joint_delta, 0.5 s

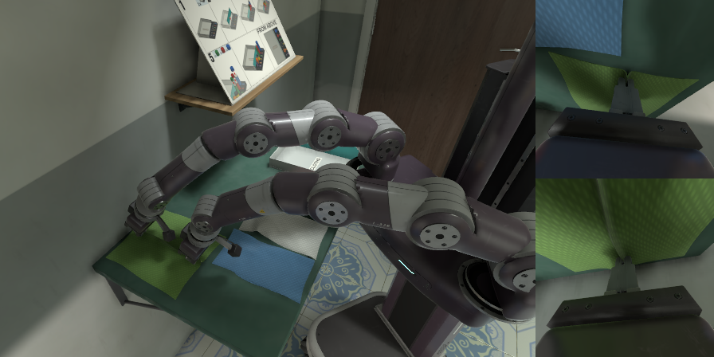R joints 11 70 6 50 -37 34 67, 676 -384 19, 33 -41 -85, 77 63 0, 2. L joints -38 71 5 44 8 36 -19, 557 -229 18, 25 -31 -92, 78 63 0, 2. Torso joints 658. Base. Camera 565 320 704, -29 -71 -64, -92 39 -1

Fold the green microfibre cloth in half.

R495492497503508510494498 L502488501507498505499498 B500500500
